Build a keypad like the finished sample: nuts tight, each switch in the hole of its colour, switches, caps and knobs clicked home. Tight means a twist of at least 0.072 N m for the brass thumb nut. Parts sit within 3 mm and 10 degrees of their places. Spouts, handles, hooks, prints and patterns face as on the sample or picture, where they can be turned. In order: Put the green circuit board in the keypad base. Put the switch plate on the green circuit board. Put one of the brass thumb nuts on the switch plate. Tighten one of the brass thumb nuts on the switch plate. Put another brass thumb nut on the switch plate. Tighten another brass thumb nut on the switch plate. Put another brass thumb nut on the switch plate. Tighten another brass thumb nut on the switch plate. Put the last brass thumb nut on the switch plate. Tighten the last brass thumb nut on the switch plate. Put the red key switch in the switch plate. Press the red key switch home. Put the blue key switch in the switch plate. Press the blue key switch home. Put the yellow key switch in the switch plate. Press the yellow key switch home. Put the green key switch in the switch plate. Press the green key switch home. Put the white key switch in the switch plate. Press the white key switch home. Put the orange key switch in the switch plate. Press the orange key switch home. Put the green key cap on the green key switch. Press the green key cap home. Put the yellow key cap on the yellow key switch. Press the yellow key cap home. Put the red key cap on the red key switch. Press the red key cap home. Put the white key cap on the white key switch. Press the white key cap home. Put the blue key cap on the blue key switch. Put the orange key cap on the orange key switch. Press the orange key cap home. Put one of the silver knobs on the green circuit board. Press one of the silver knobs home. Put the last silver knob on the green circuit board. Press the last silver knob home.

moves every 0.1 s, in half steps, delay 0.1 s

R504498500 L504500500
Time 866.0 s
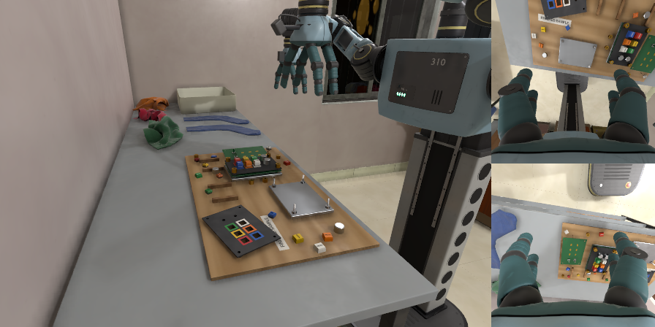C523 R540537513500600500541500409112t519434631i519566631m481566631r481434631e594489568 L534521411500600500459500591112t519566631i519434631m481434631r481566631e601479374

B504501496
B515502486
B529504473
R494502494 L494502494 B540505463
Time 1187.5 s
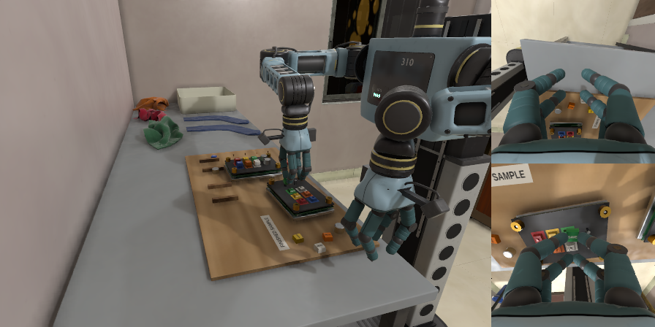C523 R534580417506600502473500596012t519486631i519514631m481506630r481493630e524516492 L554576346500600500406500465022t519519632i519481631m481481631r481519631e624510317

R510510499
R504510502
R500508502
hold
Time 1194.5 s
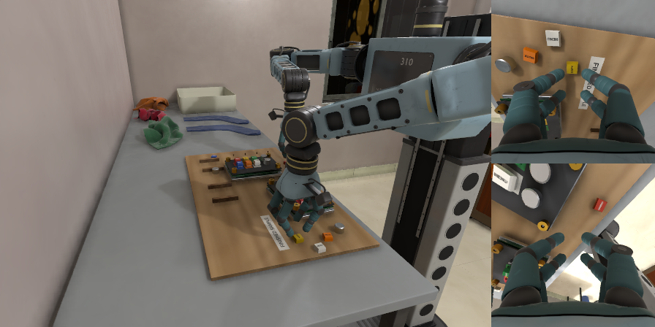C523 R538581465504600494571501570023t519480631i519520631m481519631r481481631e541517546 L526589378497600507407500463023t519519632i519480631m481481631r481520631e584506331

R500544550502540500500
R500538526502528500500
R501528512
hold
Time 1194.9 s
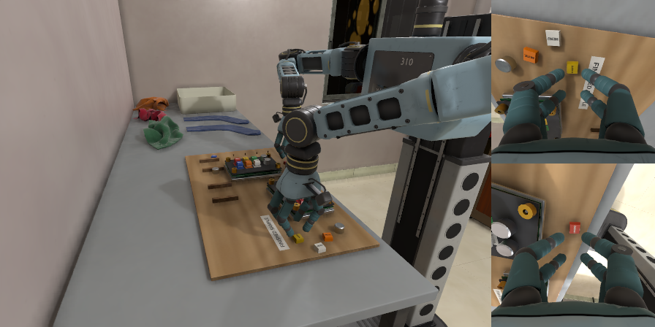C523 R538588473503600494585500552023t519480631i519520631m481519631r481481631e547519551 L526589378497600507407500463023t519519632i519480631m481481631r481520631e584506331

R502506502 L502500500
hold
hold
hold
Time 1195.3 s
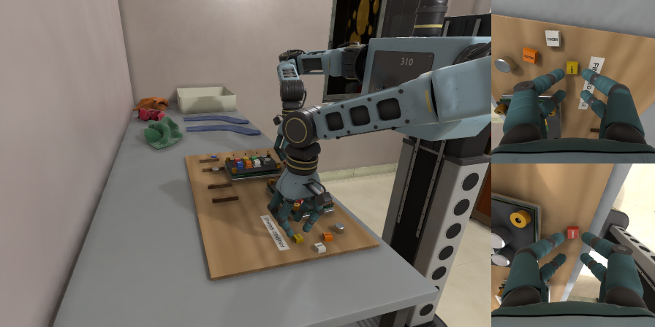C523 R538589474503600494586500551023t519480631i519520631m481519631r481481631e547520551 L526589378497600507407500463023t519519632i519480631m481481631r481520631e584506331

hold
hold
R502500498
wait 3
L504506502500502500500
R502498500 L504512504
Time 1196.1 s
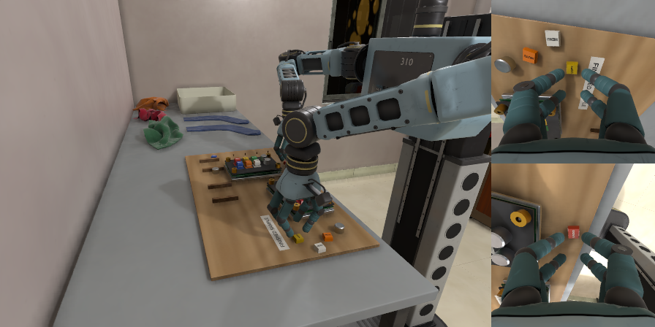C523 R538589473503600494586500551023t519480631i519520631m481519631r481481631e547520551 L526589378497600507407500463023t519519632i519480631m481481631r481520631e584506331

L504514504
L504514502500502500500
L502512500
hold
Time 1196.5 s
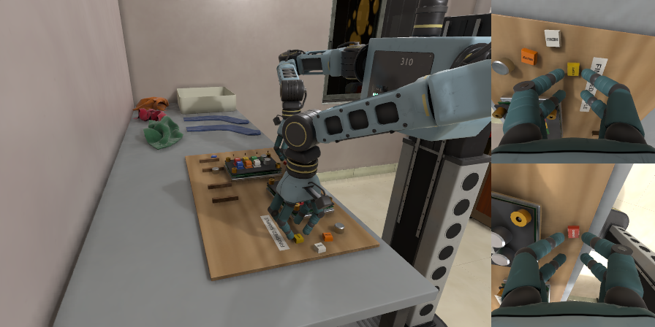C523 R538589473503600494586500551023t519480631i519520631m481519631r481481631e547520551 L527592379498600507407500464023t519519632i519480631m481481631r481520631e584507331

L502504500
L502502500
hold
hold
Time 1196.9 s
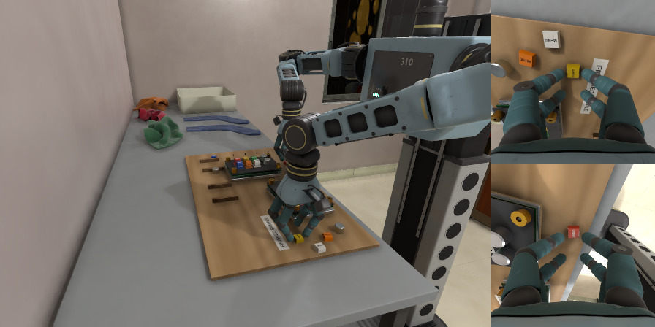C523 R538589473503600494586500551023t519480631i519520631m481519631r481481631e547520551 L527593379498600507407500464023t519519632i519480631m481481631r481520631e583508331

hold
Lt500494499i500505500m500504500r500495500
hold
Lt500494500i500505500m500504500r500495500
Lt500495500i500505500m500504500r500495500
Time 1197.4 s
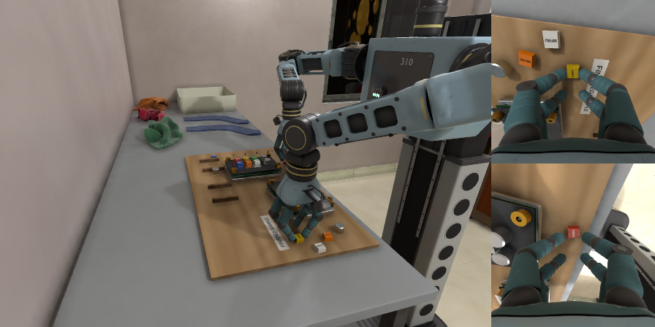C523 R538589473503600494586500551023t519480631i519520631m481519631r481481631e547520551 L527593379498600507407500464014t519514631i519484631m481484631r481516631e583508331

Lt500501500i500501500m500504500r500495500
Lm500504500r500495500
Lm500504500r500495500
Lm500504500r500495500
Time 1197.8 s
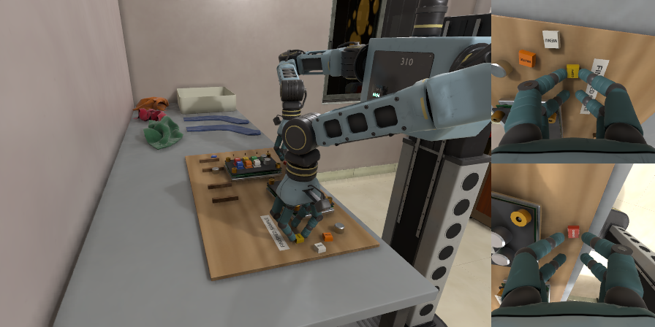C523 R538589473503600494586500551023t519480631i519520631m481519631r481481631e547520551 L527593379498600507407500464015t519515631i519484632m481489631r481510631e583508331

Lm500504500r500495500
Lm500504500r500495500
Lm500504500r500497500
Lt500498499i500504499m500502499r500498499
Lt500496499i500507498m500505498r500494497
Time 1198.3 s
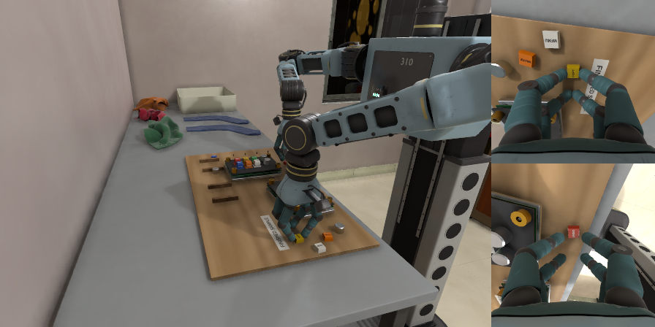C523 R538589473503600494586500551023t519480631i519520631m481519631r481481631e547520551 L527593379498600507407500464014t519515631i519484632m481492631r481506632e583508331

hold
Lt500496499m500505498
Li500506498
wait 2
L504488502500512500500
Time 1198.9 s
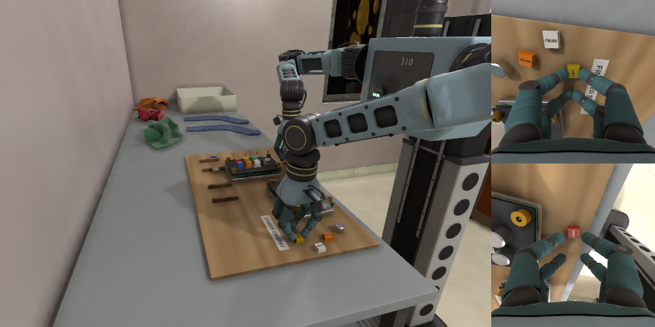C523 R538589473503600494586500551023t519480631i519520631m481519631r481481631e547520551 L527593379498600507407500464012t519514631i519486631m481492631r481505631e583508331

L506476502500528500500
L511462507500558500500
L517456513500584500500
L522454522500608500500e498482504
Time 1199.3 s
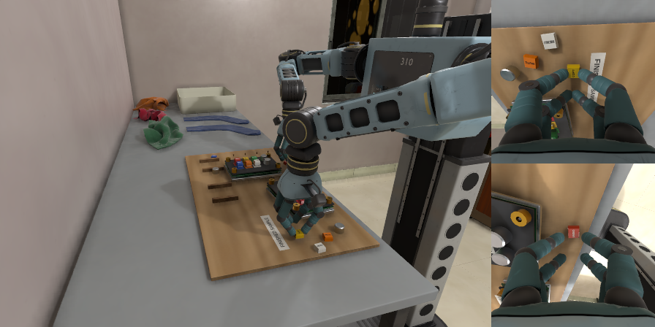C523 R538589473503600494586500551023t519480631i519520631m481519631r481481631e547520551 L528588380499600507400500490012t519514631i519486631m481492631r481505631e584506330

L524456530500624500500e493482509
L525464536500632500500e487482513
L525470540500634500500e483488515
L523480542500636500500
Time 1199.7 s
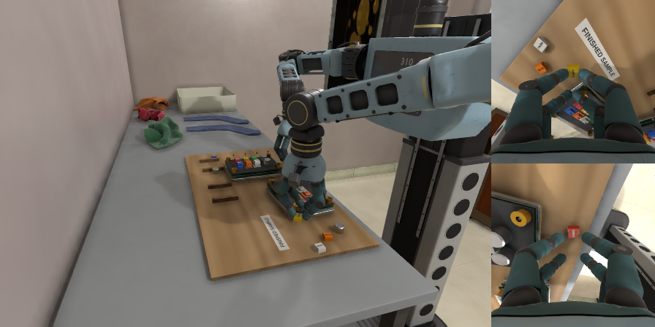C523 R538589473503600494586500551023t519480631i519520631m481519631r481481631e547520551 L532581385504600505419500558012t519514631i519486631m481492631r481505631e583503332

L521486543500636500500
L517492541500636500500
L515494539500634498500
L511498539500634498500
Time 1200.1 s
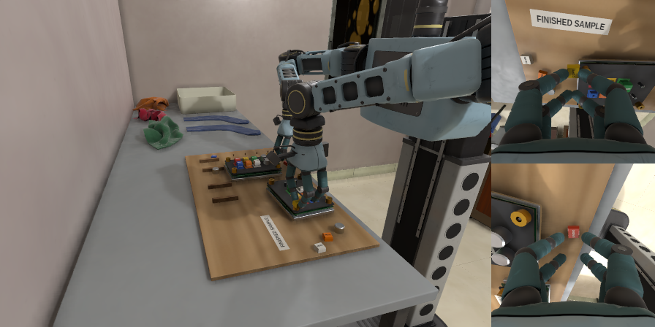C523 R538589473503600494586500551023t519480631i519520631m481519631r481481631e547520551 L535580392507600501483501599012t519514631i519486631m481492631r481505631e579504335

L507498540500634500500e470500528
L503500540502634500500e470498530
L501500540502632500500
L499500540502622500500
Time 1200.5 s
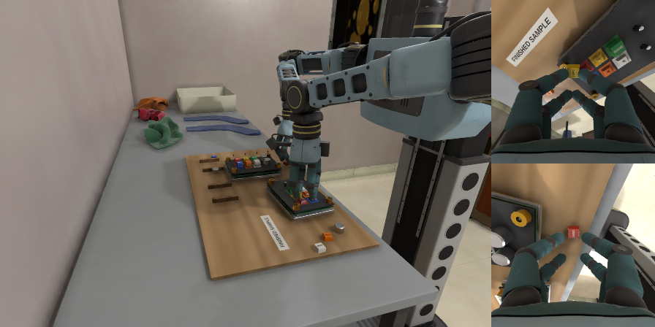C523 R538589473503600494586500551023t519480631i519520631m481519631r481481631e547520551 L535579398506600496556500583012t519514631i519486631m481492631r481505631e574503340

L497500536502608500500
L496502528500584500500
L496504522500562500500
L499508514500538500500
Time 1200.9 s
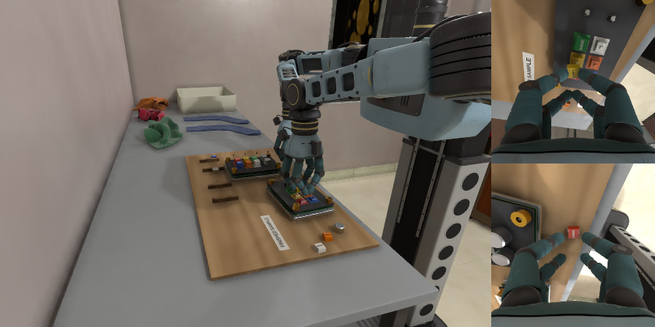C523 R538589473503600494586500551023t519480631i519520631m481519631r481481631e547520551 L535580404503600493591500542012t519514631i519486631m481492631r481505631e571504344

L500510506
L502510502
L502508500
L502506500
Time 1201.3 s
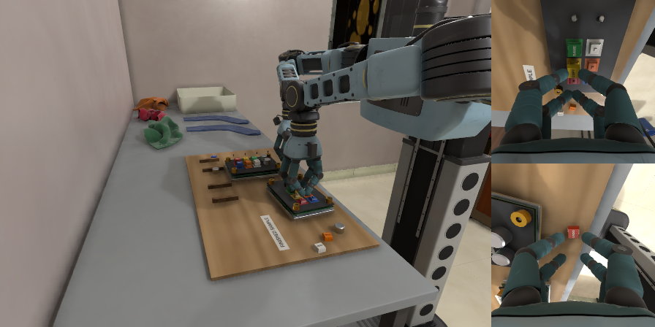C523 R538589473503600494586500551023t519480631i519520631m481519631r481481631e547520551 L534582405503600493594500534012t519514631i519486631m481492631r481505631e570505345

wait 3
L502500498
hold
hold
L502500496
